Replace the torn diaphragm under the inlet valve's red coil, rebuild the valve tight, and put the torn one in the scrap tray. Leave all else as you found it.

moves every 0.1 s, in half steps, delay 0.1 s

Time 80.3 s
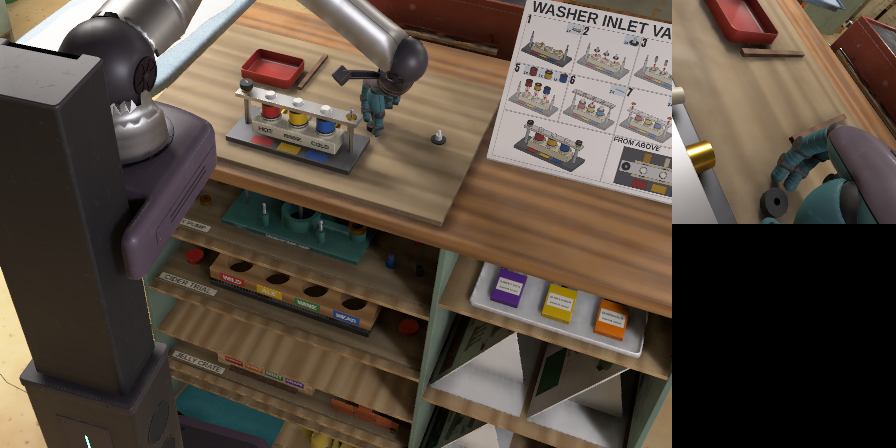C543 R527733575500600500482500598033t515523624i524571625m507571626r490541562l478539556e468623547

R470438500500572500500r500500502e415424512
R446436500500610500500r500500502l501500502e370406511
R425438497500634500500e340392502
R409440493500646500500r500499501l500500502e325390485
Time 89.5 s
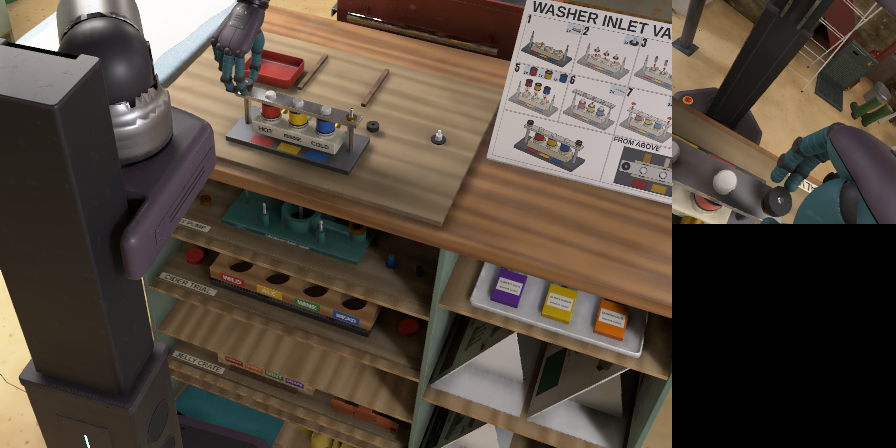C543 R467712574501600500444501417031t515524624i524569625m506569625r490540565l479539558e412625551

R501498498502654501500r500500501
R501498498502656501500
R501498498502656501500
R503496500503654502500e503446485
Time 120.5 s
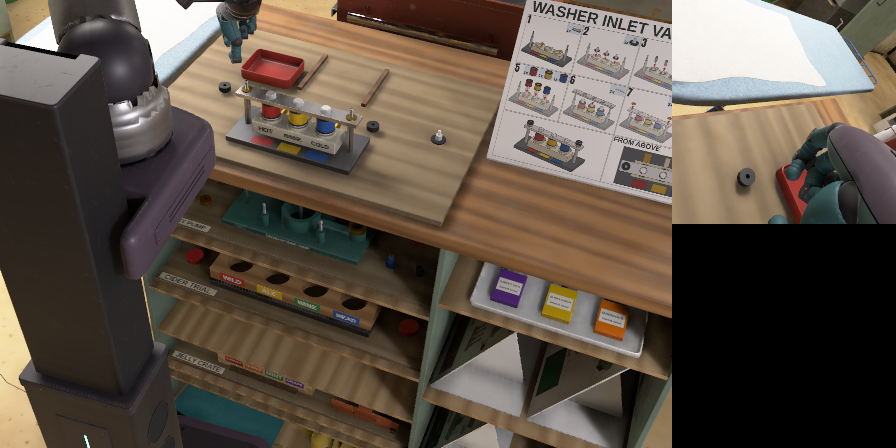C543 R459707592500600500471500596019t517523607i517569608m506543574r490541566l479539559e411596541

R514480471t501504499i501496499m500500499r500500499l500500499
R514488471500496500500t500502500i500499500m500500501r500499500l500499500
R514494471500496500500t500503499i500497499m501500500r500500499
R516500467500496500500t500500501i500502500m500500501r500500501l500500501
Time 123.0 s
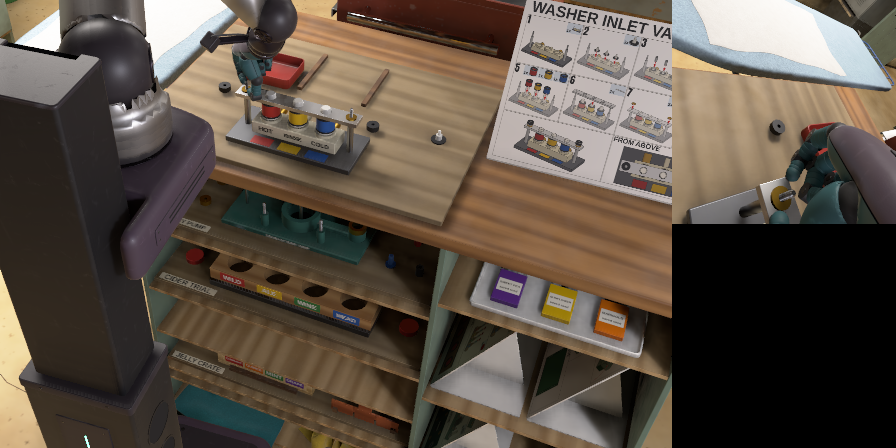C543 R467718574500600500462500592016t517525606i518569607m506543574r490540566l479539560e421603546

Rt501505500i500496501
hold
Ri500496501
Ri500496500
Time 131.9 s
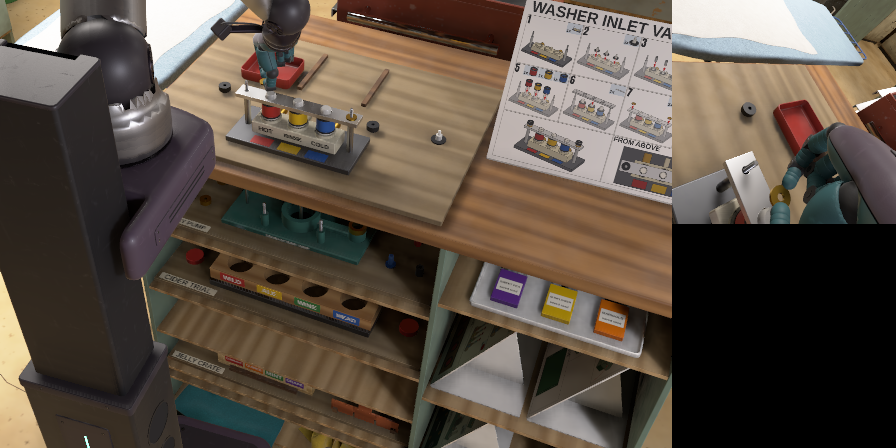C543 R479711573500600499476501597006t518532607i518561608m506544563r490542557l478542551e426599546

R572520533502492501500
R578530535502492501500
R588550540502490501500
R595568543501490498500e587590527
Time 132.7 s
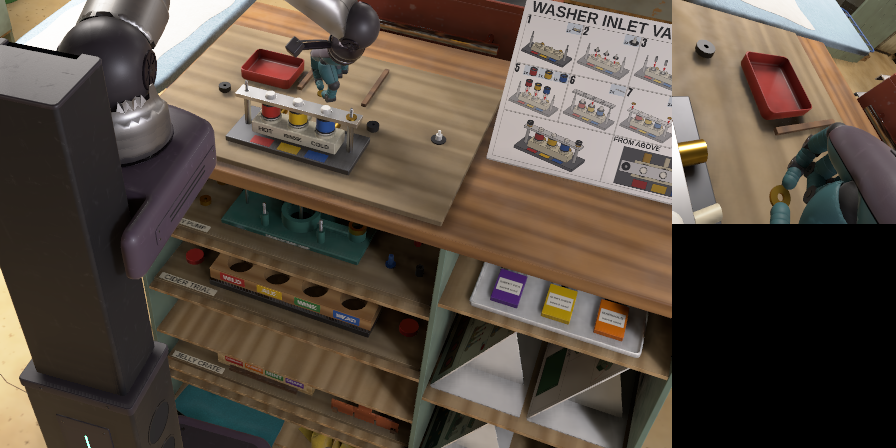C543 R506729587500600499465501594006t518532607i518561608m506544563r490542557l478542551e451623552

R541562518
R521550508
R508532503500498500500
R503518500
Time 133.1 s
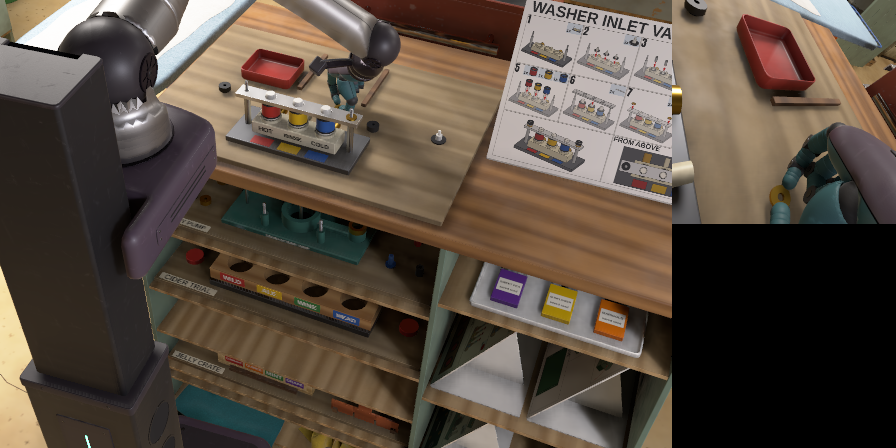C543 R511738589500600500462500593006t518532607i518561608m506544563r490542557l478542551e458631552

hold
R501500498501500498500
hold
R498498499
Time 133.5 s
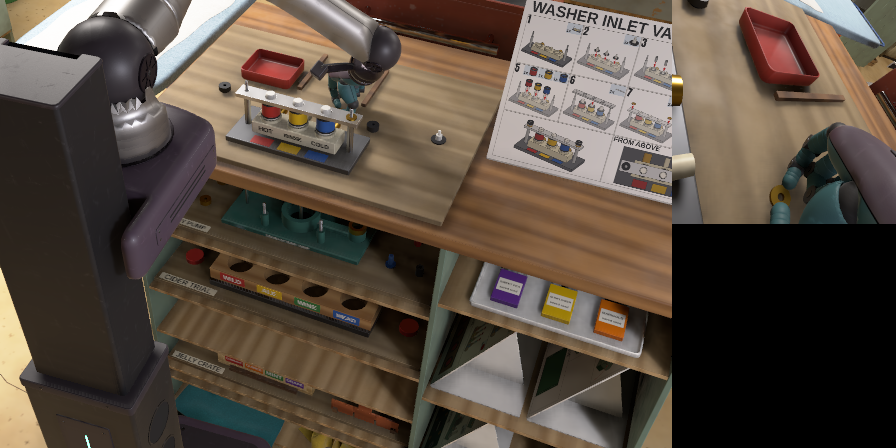C543 R512739589500600500462500593006t518532607i518561608m506544563r490542557l478542551e459632552

R498498499
Rt499504498i501494497r500501499
Rt500501499i501498499
Rt500499500i500501500r500499500
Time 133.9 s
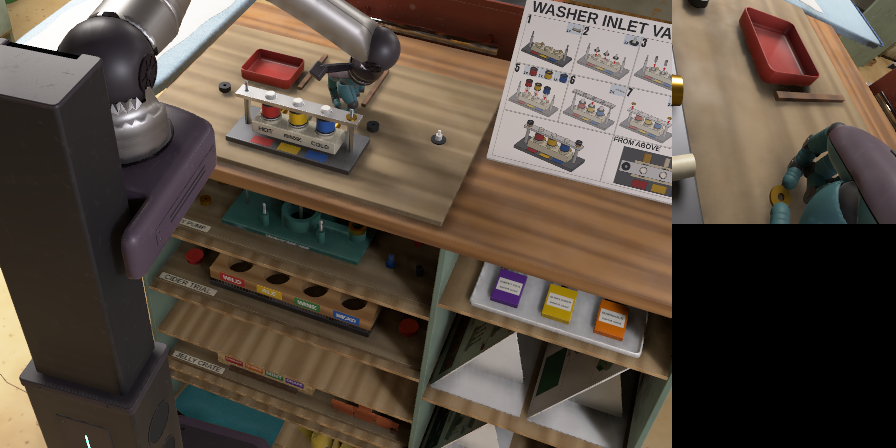C543 R512739589500600500462500593006t518532607i518561608m506544563r490543556l478542551e458632552

Rt500496501i499503500r500499501
Rt500494501i499506500
Rt499496500i499506500m500499505r500499504l501498502
Rm500499507l500499502
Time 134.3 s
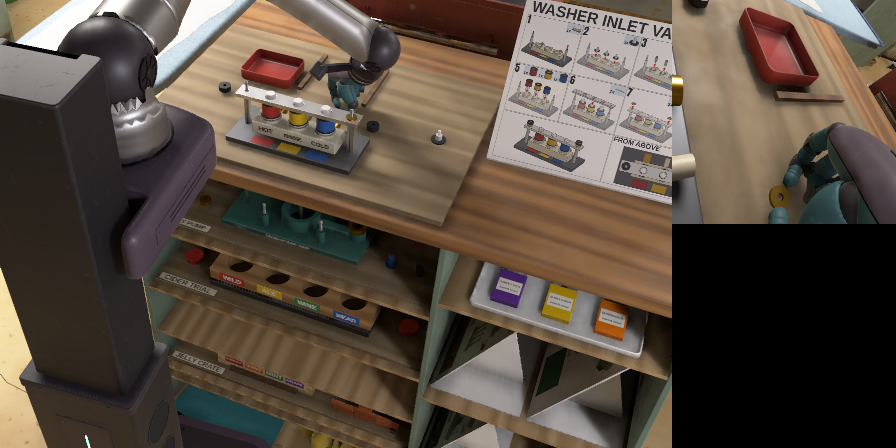C543 R512739589500600500462500593013t518527607i517565608m506544563r490542557l478542551e458632552

Ri500501500m500499507r500499507l500498505
Rt500499500i500502500m500500506
R500494497i500501500r500500504
R501484496r500500502l501500502
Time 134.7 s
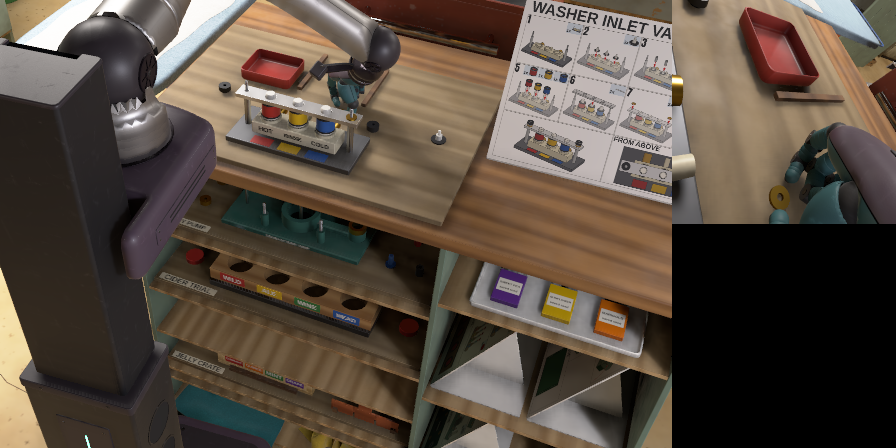C543 R512739589500600500462500593015t517526607i517568608m506543572r490540564l478539556e458632552

R501458481m500500501r500500502
R503430462m500500501l500500502
R506408435l500500502
R507394416e487424491
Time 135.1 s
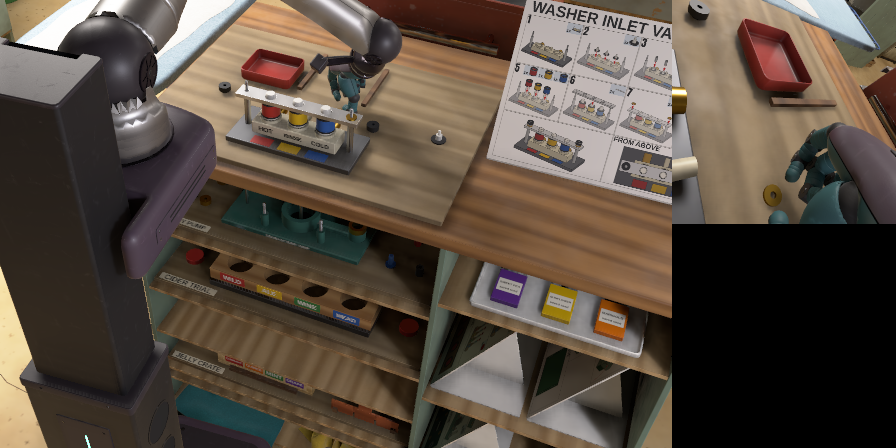C543 R512730585501600500462500592015t517526607i517568608m506543574r490540566l478539559e457625552

R510392405
R508398404499500502500
R506418415
R506440425
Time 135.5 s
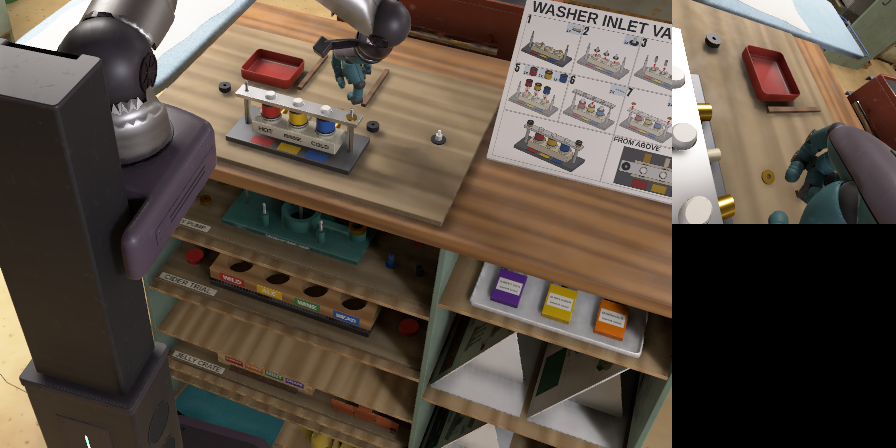C543 R514714571501600501462500593015t517526607i517568608m506543574r490540566l479539559e455613549

R506464430
R506480430
R506492430
R506498435
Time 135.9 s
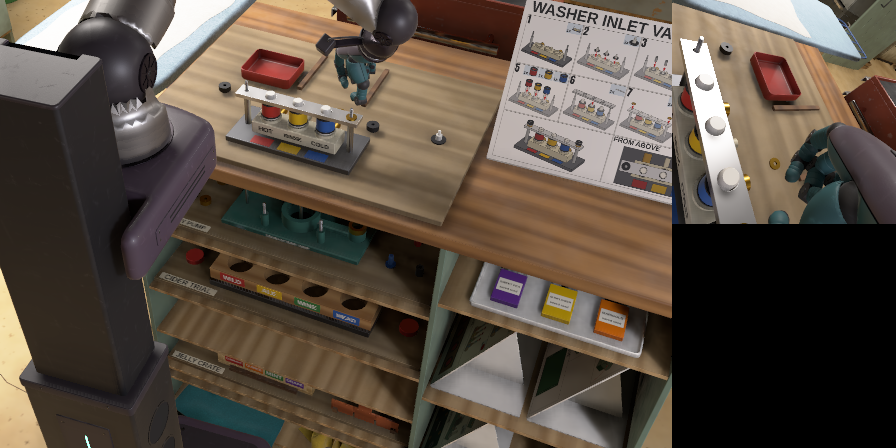C543 R515710560500600500462500593015t517526607i517568608m506543574r490540566l479539559e457609547

R504500454
hold
hold
hold
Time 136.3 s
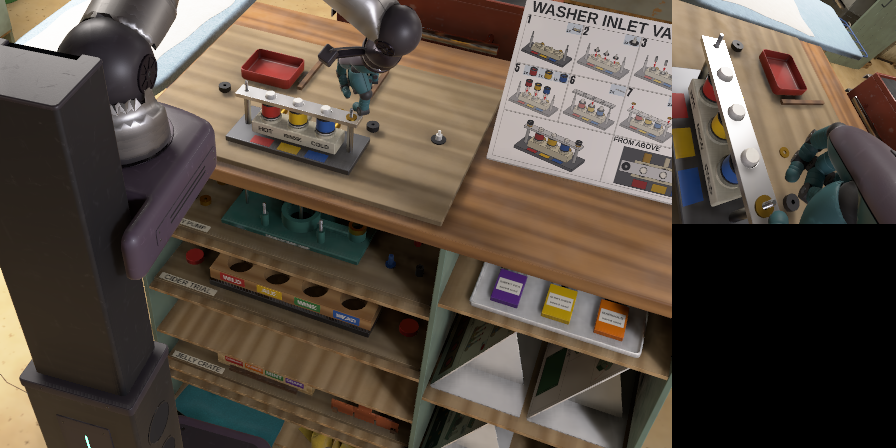C543 R515710554500600500462500593015t517526607i517568608m506543574r490540566l479539559e459609547

hold
hold
hold
hold
R497500498
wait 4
R501510498e502514504
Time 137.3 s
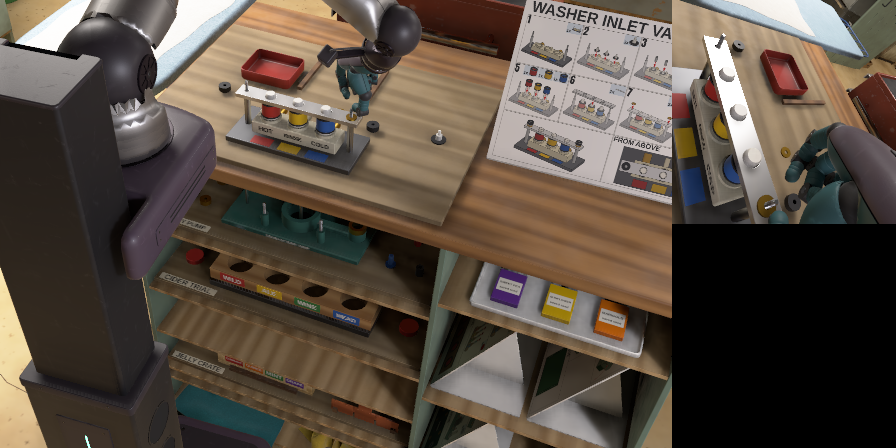C543 R515710554500600500462500593015t517526607i517568608m506543574r490540566l479539559e459609547

R502522497e505522506
R504532498
R501534498
R501530498
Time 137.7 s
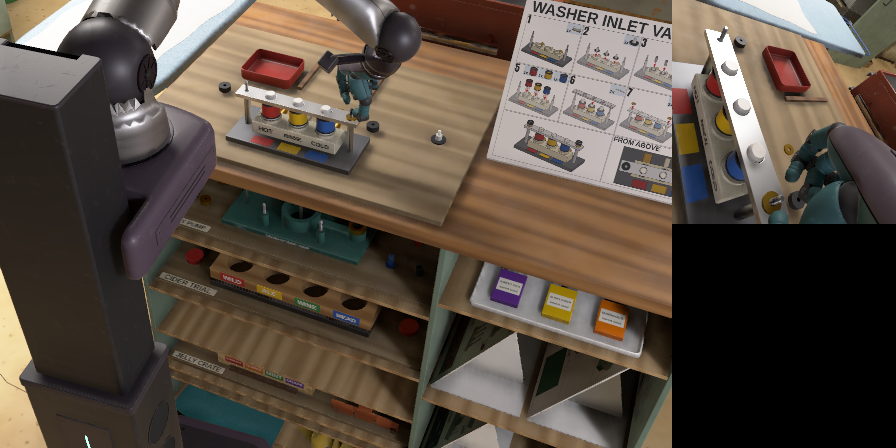C543 R515714554500600500462500593015t517526607i517568608m506543574r490540566l479539559e460612548

R498524499
R498514499
hold
R500502497
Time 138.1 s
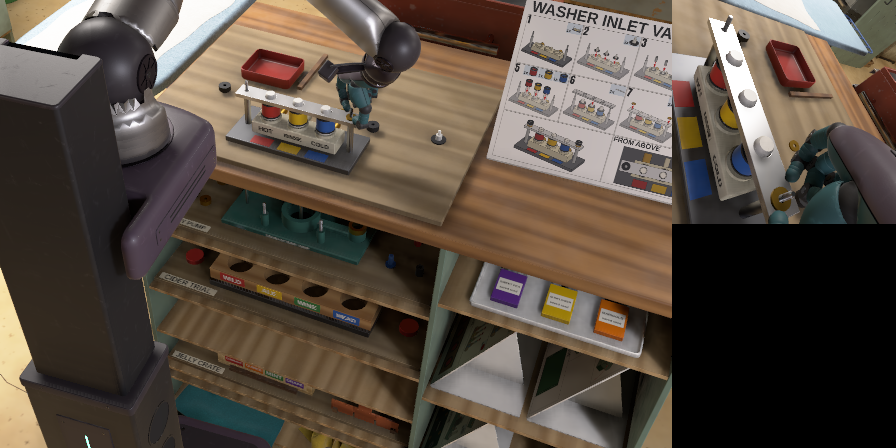C543 R515717555500600500462500593015t517526607i517568608m506543574r490540566l479539559e461614548

Rt500505499i500495500
hold
hold
Rt500502500i500495500
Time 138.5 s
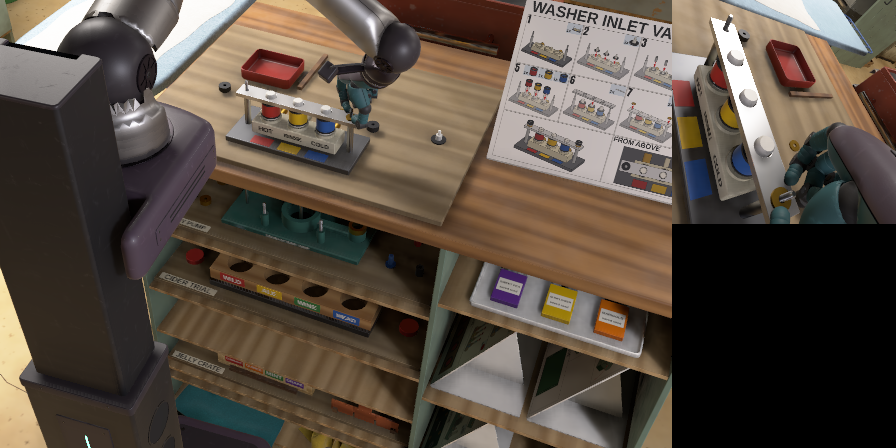C543 R515717554500600500462500593009t517529606i518564607m506543574r490540566l479539559e461614548

hold
Rt500502500i500495500
Rt500499500i500499500
Rt500501499i500498499m500500499r500500499l500500499
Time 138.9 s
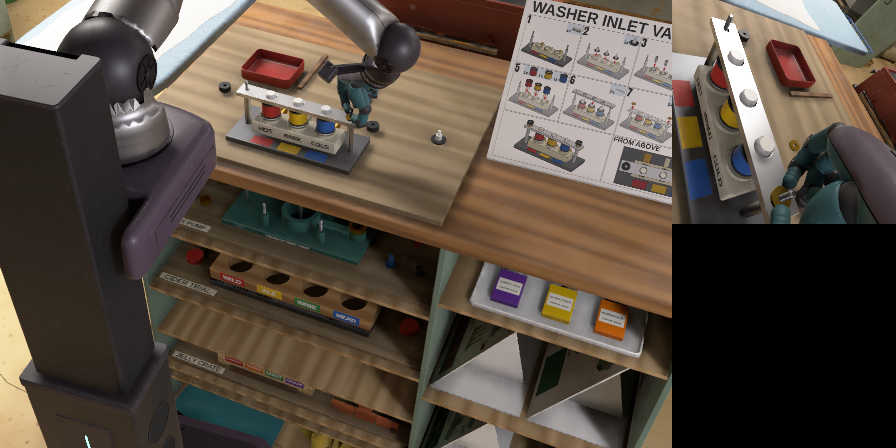C543 R515717554500600500462500593007t517530607i518561608m506543574r490540566l479539559e461614548

Rt501503498i501497498m500500497r500500497l500500497
Rt501504498i501496498
Rm500500497r500500497
Rm500500497r500500497l501501498
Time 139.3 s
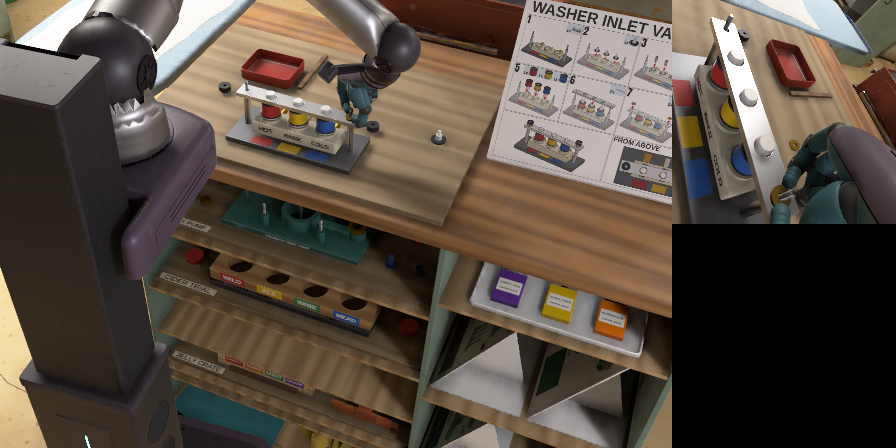C543 R515717554500600500462500593006t518531606i518561607m507543571r490540563l478539557e461614548

Rt500504498i501494498m500500497l501501498
Rt500505498m500500497r500500497l501501498
Ri501493497m500500497r500500497l500500498
R500498497
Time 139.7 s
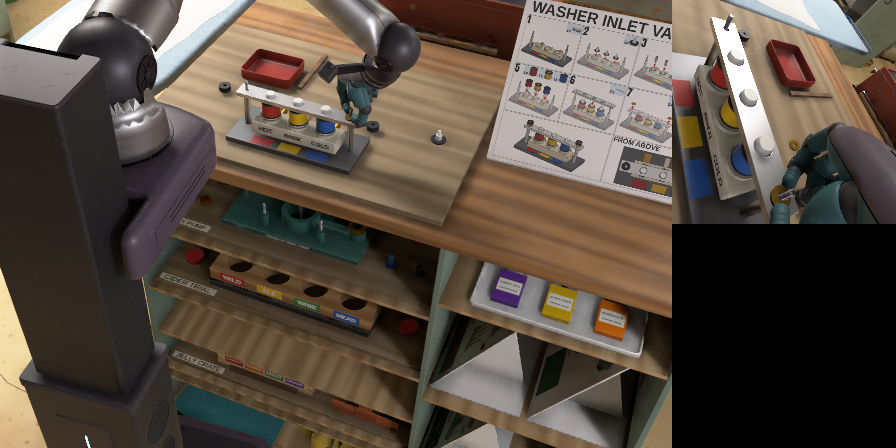C543 R515717554500600500462500593006t518531607i518561608m507543567r490540560l479540554e461614548

R500482497m500500497r500501497l500500498
R500464497
R498446499t500503498i501495498m500501498l500501498
R500440500t500502498i500497499r499502499l500501499
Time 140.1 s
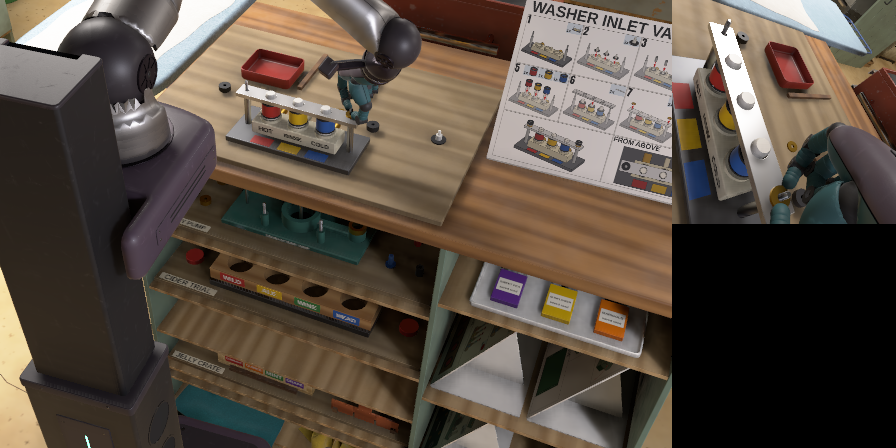C543 R515714554500600500462500593006t518531607i518561608m507543564r491541557l479541552e461613548

R506452505m500501501r499501501l500500501
R517472510m500500502
R532506521t500502499i500497499r500500502
R545536530t500502500i500497499r500500501
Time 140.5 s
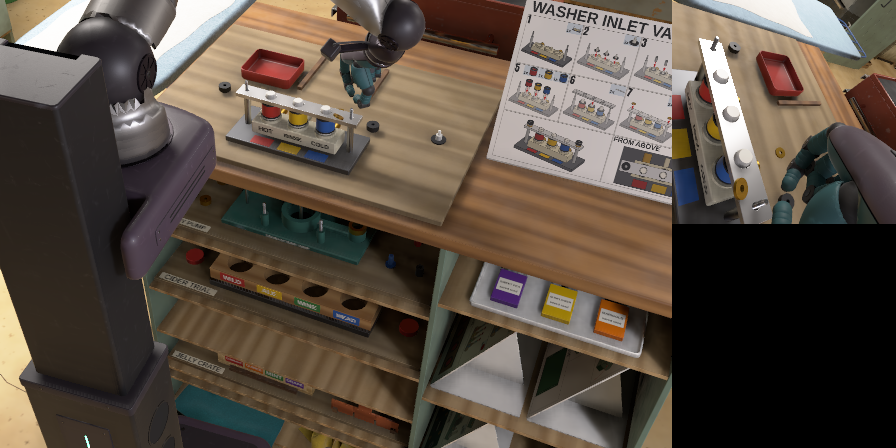C543 R517708555500600500462500593003t518533605i518558607m507544565r490542558l478541553e459608546

R556564539t500504501i500496501m500499509r500498508l501498507e549568504
R548558530
Rt500503501i500497501
Rt500503501i501496500
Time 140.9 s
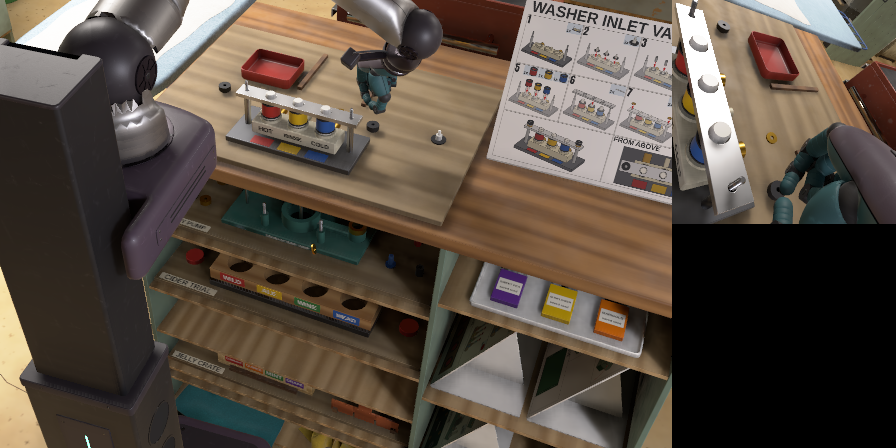C543 R525716561500600499462500592000t518537606i519554608m507543574r490540566l479539559e466617547

hold
Rt500504500i500498500
Rt500504500
Rt500501499i500498499
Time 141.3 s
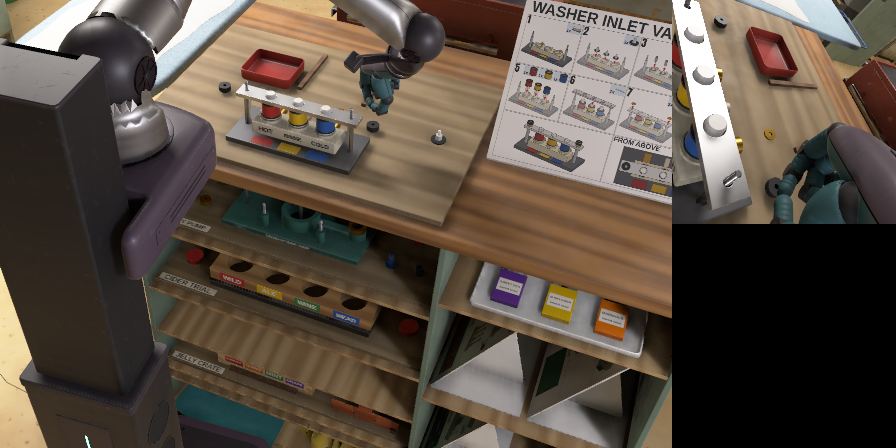C543 R525717561500600500462500593000t517539607i519552608m507543574r490540566l479539560e467617547

Rt501502498i501497498m500500498r500500498l500501498
Rm500500497r500500497l500500497
Rm500500497
Rt500502499m500500497r500500497l500500498
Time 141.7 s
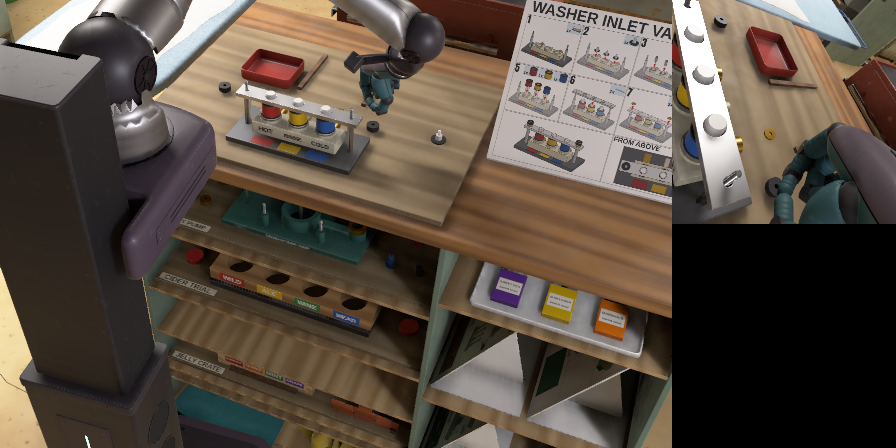C543 R525717561500600500462500593000t518540606i520551608m507543572r490540564l479539557e467617547

Rm500500497r500501498l500501498
Rr500501498
R498492499
R498468499
R497444500503504500500
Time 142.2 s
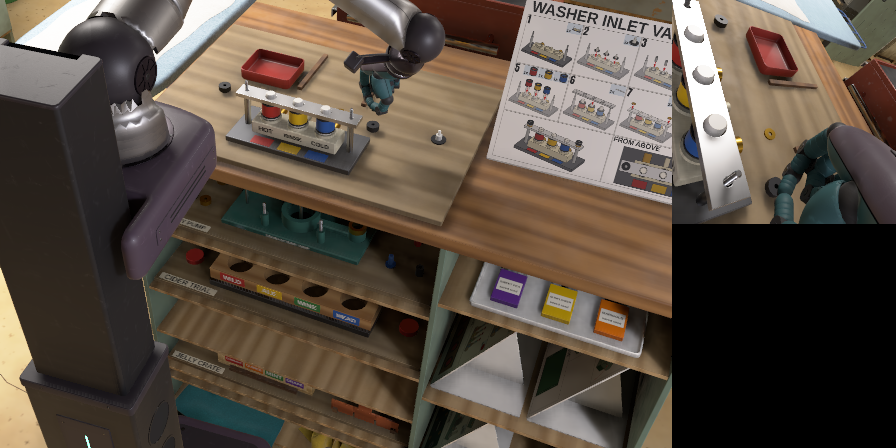C543 R525717561500600500462500593000t518540606i520551608m507543569r490541561l478540555e467617547

R494430508514514495500m500501499
R489430519526528492500
R484444528537540490500
R482460534544548490500t500501499
